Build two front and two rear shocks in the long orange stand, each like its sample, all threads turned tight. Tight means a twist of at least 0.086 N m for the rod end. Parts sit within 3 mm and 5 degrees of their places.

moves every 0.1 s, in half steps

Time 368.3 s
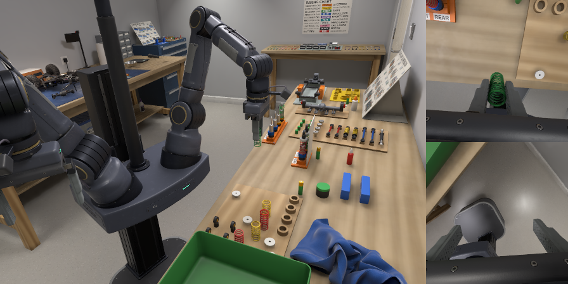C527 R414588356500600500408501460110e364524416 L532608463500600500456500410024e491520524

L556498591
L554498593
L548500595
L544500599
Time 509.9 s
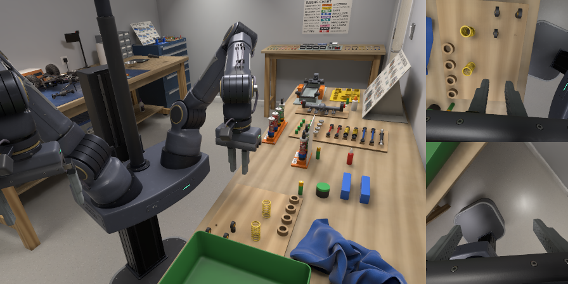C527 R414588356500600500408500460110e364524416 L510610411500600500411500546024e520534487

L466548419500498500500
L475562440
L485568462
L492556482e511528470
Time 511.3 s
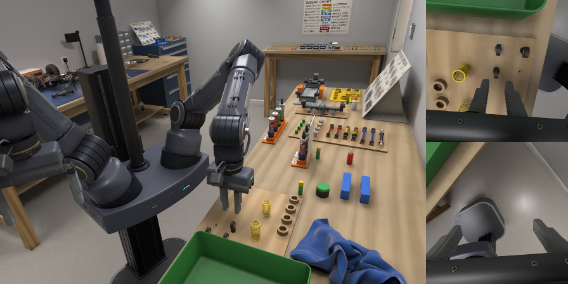C527 R414588356500600500408501460110e364524416 L504628396500600500411500545024e522544468

hold
L500498502
hold
L500506502
L500518500
L502534500
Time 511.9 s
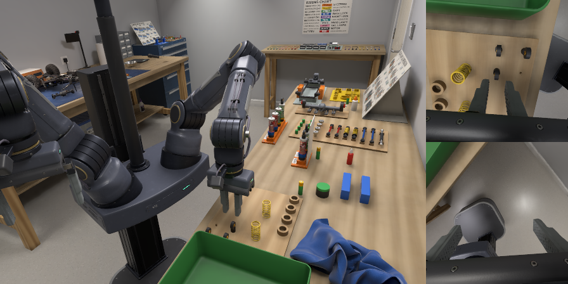C527 R414588356500600500408501460110e364524416 L504631396500600500411500545024e523545468

L500548502
L500548502
L500540502
L500528502
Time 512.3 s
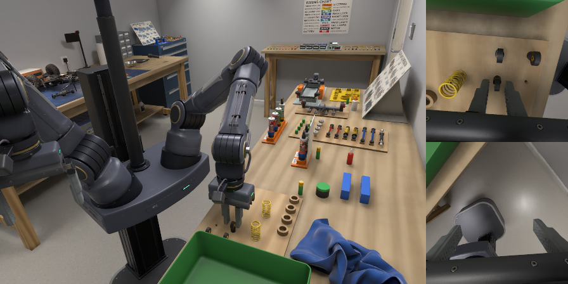C527 R414588356500600500408501460110e364524416 L504641396500600500411500545024e524549465

L500514502
L500506504
hold
hold
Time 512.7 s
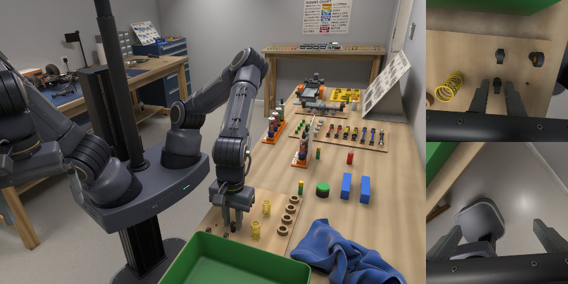C527 R414588356500600500408501460110e364524416 L505642396500600500411500545024e524549464

L500498502500502500476
hold
hold
L498498502
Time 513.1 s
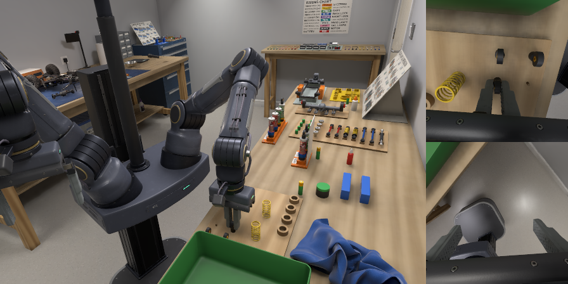C527 R414588356500600500408501460110e364524416 L505642396500600500411500546007e524549464

hold
hold
L500498502
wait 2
L500482502
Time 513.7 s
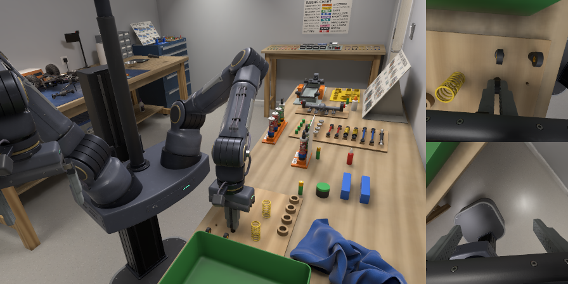C527 R414588356500600500408501460110e364524416 L505642396500600500411500546007e524549464

L500460502
L500436504500498500500
L502416510500494500500
L510408526500480500500e489462546
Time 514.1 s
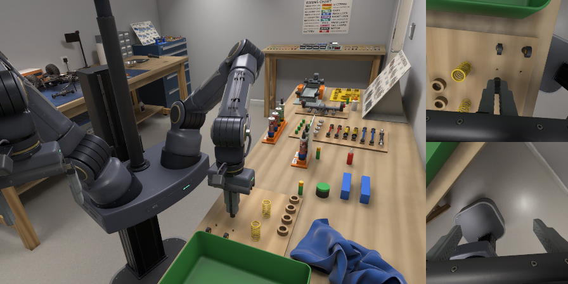C527 R414588356500600500408501460110e364524416 L505626397500600500410500543007e522544469

L517408544500464500500e489456560
L523426560500448500500e485454572
L525444570500436500500
L529460577500430500500
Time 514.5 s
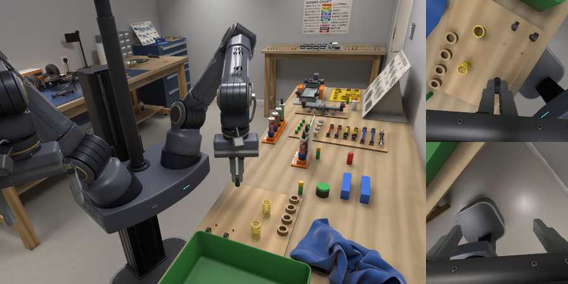C527 R414588356500600500408501460110e364524416 L510612410500600499400500502007e518534484

L529472575502430500500
L531480577502430500500
L529486577500432500500
L529492579500430500500
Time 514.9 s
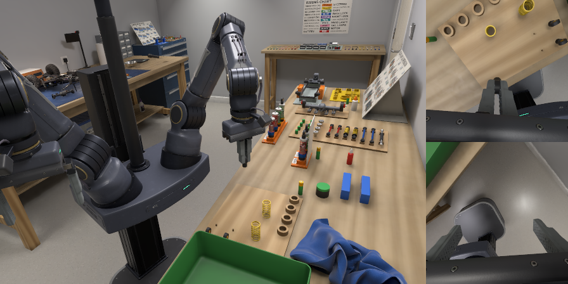C527 R414588356500600500408501460110e364524416 L517608427500600500414500450007e511526500

L529494579500430500500
L531496579500430500500
L531498579500430500500
L529500577500432500500
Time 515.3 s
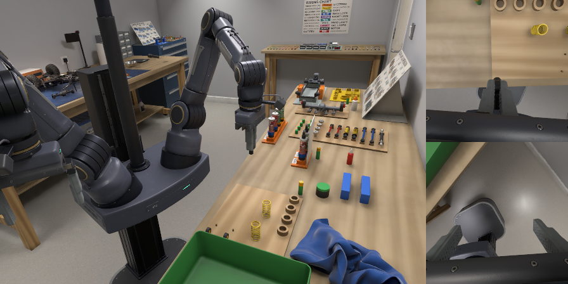C527 R414588356500600500408501460110e364524416 L524607444500600499452500412007e502522513

L531500579500430500500
L530498581500430500500
L528498581500430500500
L529498579502430500500
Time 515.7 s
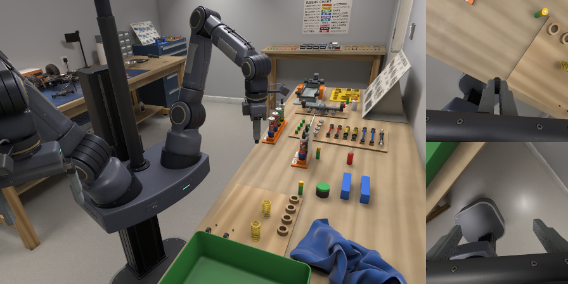C527 R414588356500600500408501460110e364524416 L530607461500600499504499400007e492520523

L531500579502430500500
L530500581500430500500
L529498579500432500500
L531498579500430500500
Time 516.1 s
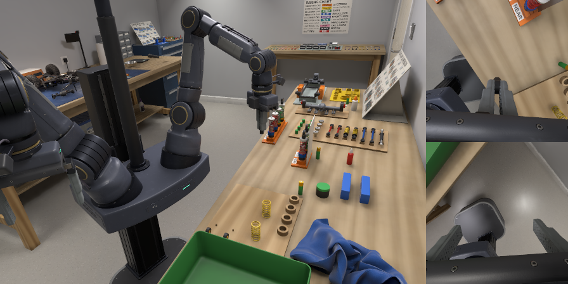C527 R414588356500600500408501460110e364524416 L537607479500600500555500416007e484520528

L531500577500430500500
L531500579502428500500
L531498579502430500500
L531498579500432500500
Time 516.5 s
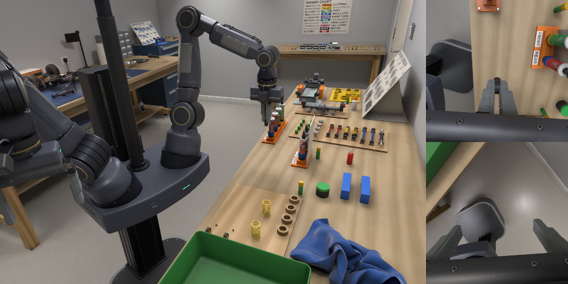C527 R414588356500600500408501460110e364524416 L544607496500600500590500457007e480519528

L529500579500430498500
L529500577500430498500
L531498577500432500500
L531500579500430500500
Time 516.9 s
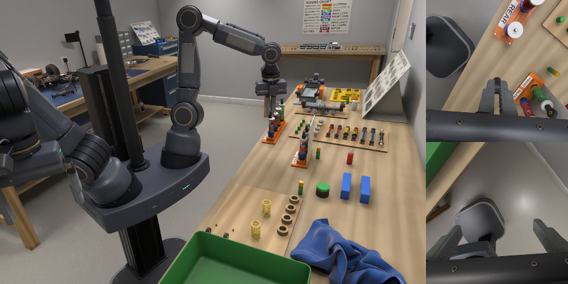C527 R414588356500600500408501460110e364524416 L551607513500600499600500510007e479519527

L531500579502428500500
L531498579502430500500
L529500577500432500500
L529500579500430500500
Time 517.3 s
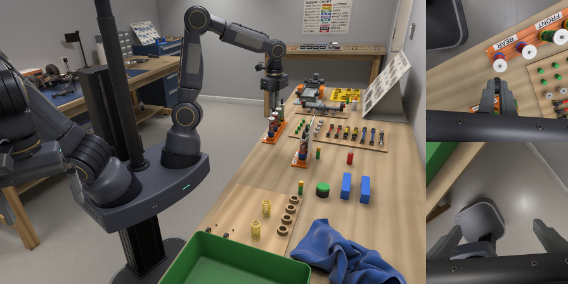C527 R414588356500600500408501460110e364524416 L558607530500600499580500560007e485519525

L531500579500430500500
L532498583502432500500
L534498589502436498500
L532500587500452498500
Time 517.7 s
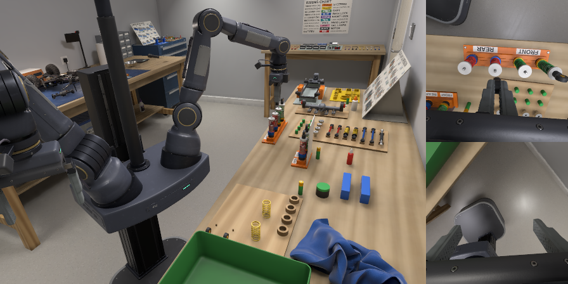C527 R414588356500600500408501460110e364524416 L565607549500600500542500591007e494522525

L528500581500468500500
L521500558500484500500
L513500534
L506498516
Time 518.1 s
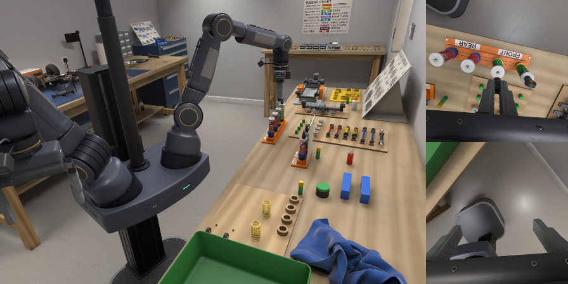C527 R414588356500600500408500460110e364524416 L570607560500600499532501595007e503525526

L500498506502500500500
L498498500
hold
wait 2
L498500498
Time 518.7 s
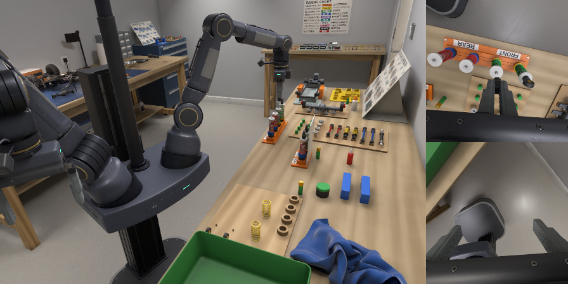C527 R414588356500600500408500460110e364524416 L570607560500600500532500595007e503525526

L496500498
hold
L498498500
hold
hold
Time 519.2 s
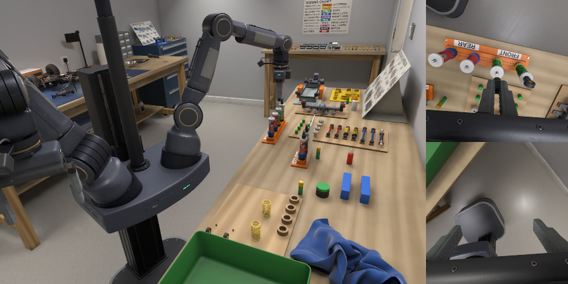C527 R414588356500600500408500460110e364524416 L569607560500600500532500595007e503525526

L498512500
L498526500
L496532500
L498530500
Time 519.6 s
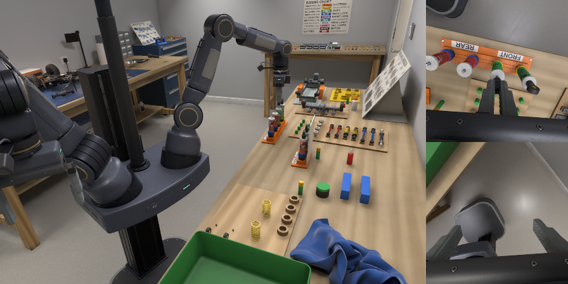C527 R414588356500600500408500460110e364524416 L569613559500600500532500595007e504526526

L498522500e504504508
L498514500
L498506502
hold
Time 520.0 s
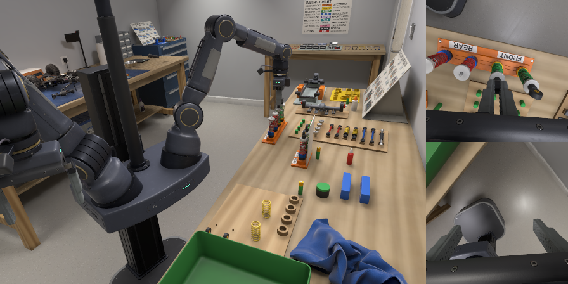C527 R414588356500600500408500460110e364524416 L569616560500600500532500595007e505526527

hold
L498500500500544500500
L498500500500588500500
L498500500500606500500
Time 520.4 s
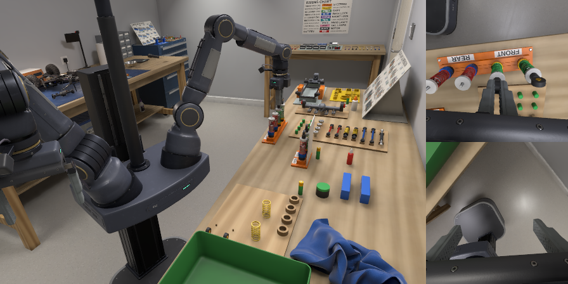C527 R414588356500600500408500460110e364524416 L569616559500600500568500573007e505526527

L498500500500604500500
L500500500500604500500
L500500500500606500500
L498500500500606500500
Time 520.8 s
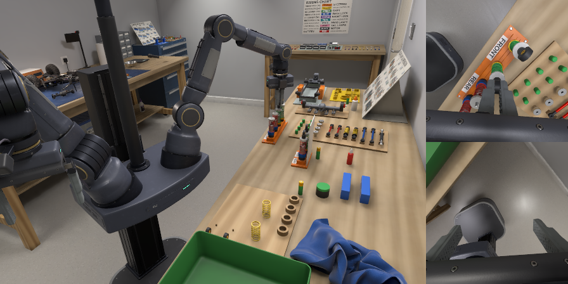C527 R414588356500600500408500460110e364524416 L569616560500600500600500501007e504527528

L498500500500608500500
L498500500498606500500
L500502500498606500500
L500502500500606500500
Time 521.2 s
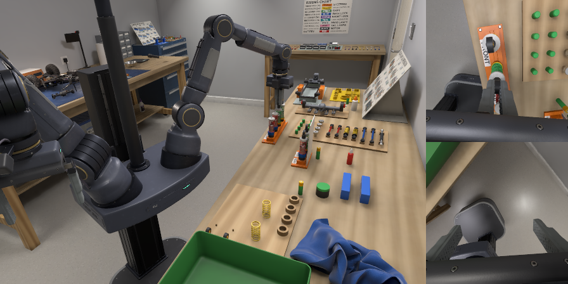C527 R414588356500600500408500460110e364524416 L569616560500600500570500429007e504527529

L498502500500606500500
L498502500500604500500
L498502500500604500500
L498502500500608500500
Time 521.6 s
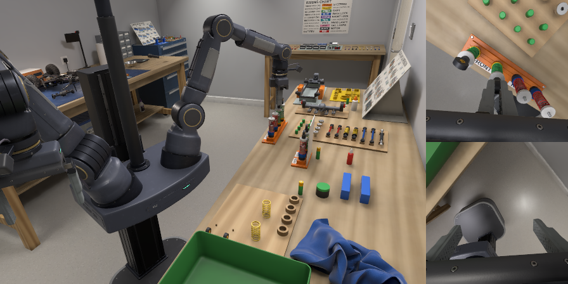C527 R414588356500600500408500460110e364524416 L569616560500600500498500400007e503527530

L498502500500604500500
L498502500500606500500e496502512
L500502500500606500500
L498502500500608500500
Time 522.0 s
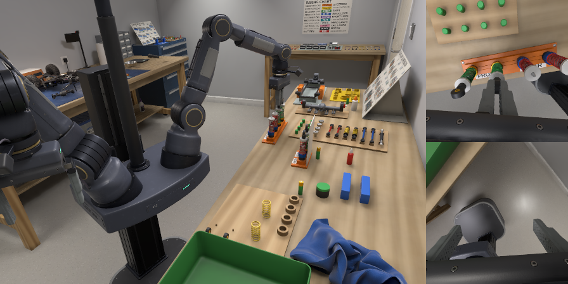C527 R414588356500600500408500460110e364524416 L569616560500600500426500433007e503527532

L498502498500606500500
L498502498500604500500
L498502500500604500500
L498502500500606500500
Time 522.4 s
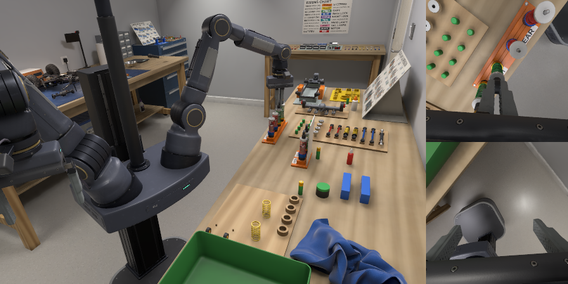C527 R414588356500600500408500460110e364524416 L569616560501600500400501506007e502527532

L498502500500604500500
L500502500500606502500
L498502500500600502500
L498502500500568500500
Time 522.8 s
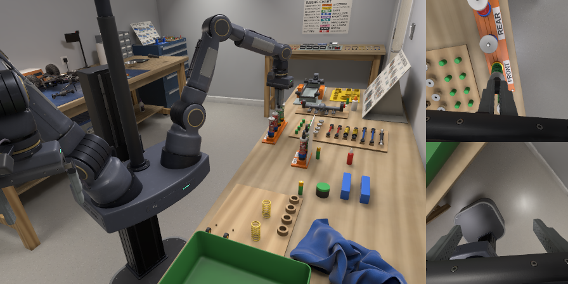C527 R414588356500600500408500460110e364524416 L569616560500600500431500573007e502527533

L498502500500536500500
L498502500500524500500
L498502500500520500500
L498502500500518500500
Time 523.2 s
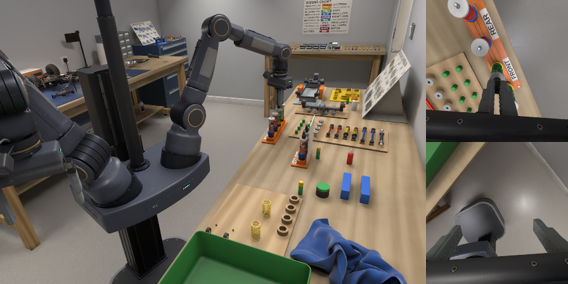C527 R414588356500600500408500460110e364524416 L569616560500600500446500584007e502527533

L498502500498518500500e496504514
L498502500498520500500e492506524
L498504500500520502500e489510534
L498504498500520502500e483516546
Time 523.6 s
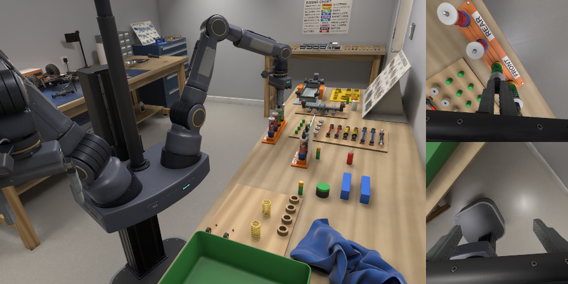C527 R414588356500600500408501460110e364524416 L569616559500600501460499592007e500528538

L498504500498518500500e481520552
L498502500498514500500e485516540
L498502500
hold
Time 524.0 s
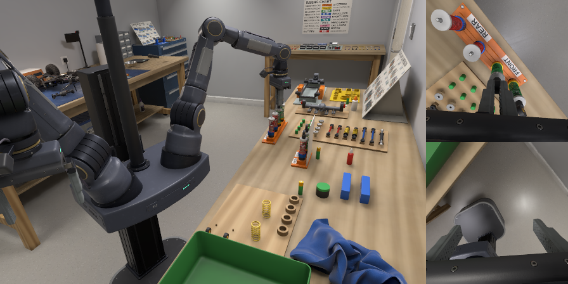C527 R414588356500600500408500460110e364524416 L569616560500600500468500595007e497531545

hold
L498502500500498500520
hold
hold
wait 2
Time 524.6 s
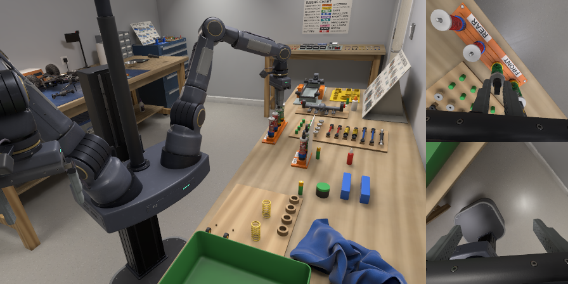C527 R414588356500600500408500460110e364524416 L569616560500600500468500595025e497531545

hold
hold
hold
L498498500500476500500
L498498500500430500500
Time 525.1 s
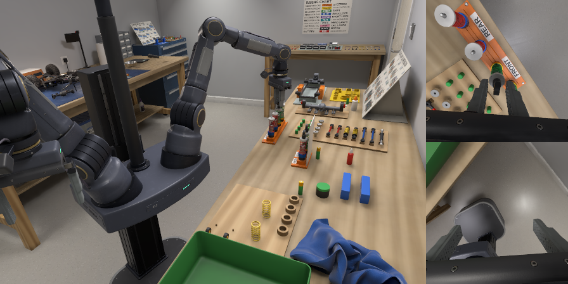C527 R414588356500600500408500460110e364524416 L569616560500600500454500589027e497531545

L500498500500400500500
L500498500500392500500
L498498500500390500500e502496492
L498498500500390500500
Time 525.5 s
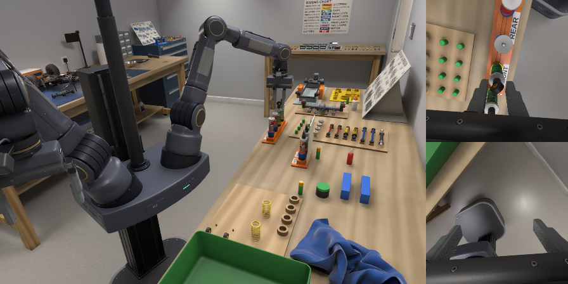C527 R414588356500600500408500460110e364524416 L569616560500600500404500527027e498530542

L498500500500390500500
L500498500500390500500
L500498500500388500500
L498498500500388500500
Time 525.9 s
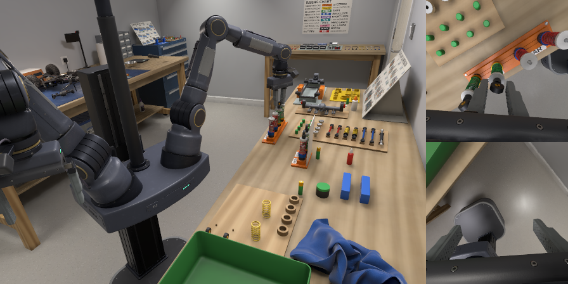C527 R414588356500600500408500460110e364524416 L569616560500600500416500446027e499529540

L498500500500390500500
L498500500500392500500e500500498
L498498500500388500500
L498498500500390500500
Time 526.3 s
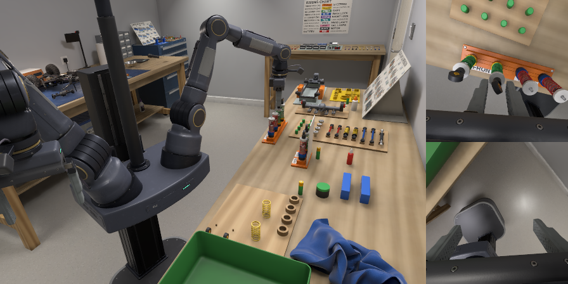C527 R414588356500600500408500460110e364524416 L569616560500600500484500401027e500528538

L500498498500390500500
L498498500500392500500
L498498502500388500500
L498500500500390500500
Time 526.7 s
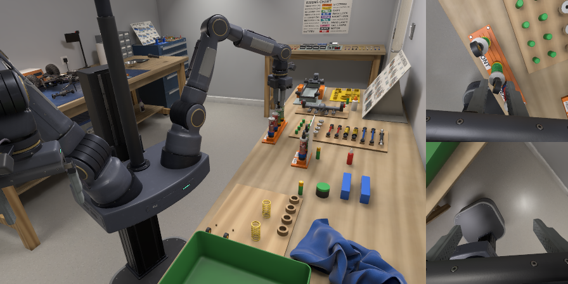C527 R414588356500600500408500460110e364524416 L569616560500600500562500422027e500528536

L498500500500390500500
L498498500500390500500e500500500
L498498500500390500500
L498498502500390500500
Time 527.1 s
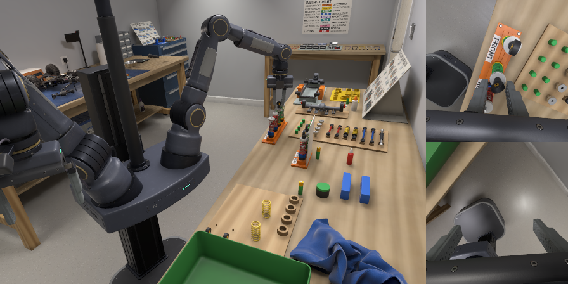C527 R414588356500600500408500460110e364524416 L569616560500600500600500494027e501528535

L500498500500390498500
L500498500500390498500
L498498500500390500500
L498498500500392500500
